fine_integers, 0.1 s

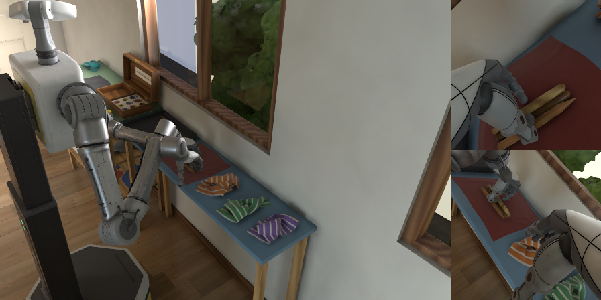R 416 -265 132, 0 0 -100, 90 43 0, 104, tips 9 -10 133, 25 112 135, 6 113 135, -11 113 131. L 563 -59 18, -1 0 -100, -100 4 1, 10, tips 17 -32 122, 18 -70 124, 7 -47 80, -11 -43 71. Base. Camera -284 -1373 1137, 52 65 -56, 79 -61 3
41619,-26497,13186,-16712,-26535,-4,10370,874,-1010,13303,2488,11234,13489,650,11275,13531,-1138,11320,13131,56263,-5940,1809,21691,-22653,-65,972,1671,-3230,12180,1806,-6973,12406,672,-4670,7999,-1077,-4349,7129,0,0,0

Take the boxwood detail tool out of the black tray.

41621,-26485,13190,-16720,-26548,17,10370,877,-993,13308,2491,11221,13493,655,11266,13535,-1140,11305,13136,56240,-5832,2214,21692,-22655,-66,989,1652,-3225,12175,1805,-6928,12400,667,-4687,8032,-1076,-4382,7092,2,4,0
